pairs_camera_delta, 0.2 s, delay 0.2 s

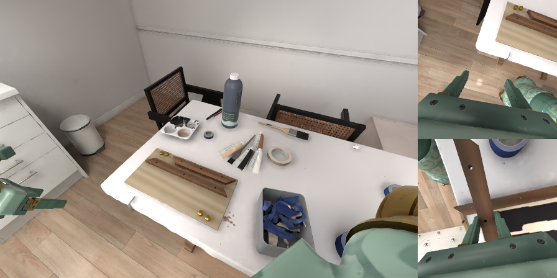R 563 387 339, -6 70 71, 43 -63 65, 32. L -429 158 451, 14 38 91, 94 25 -25, 80. Base. Head -29 44. Camera 1365, 0 -72 -69

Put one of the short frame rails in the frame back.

R: position x=+40 y=+61 z=-39 rotation rx=-1.1 ry=+2.9 rz=-1.2 grip=-31 | L: position x=+0 y=+0 z=+0 | base forward=+0 left=+0 turn_left=+0.0
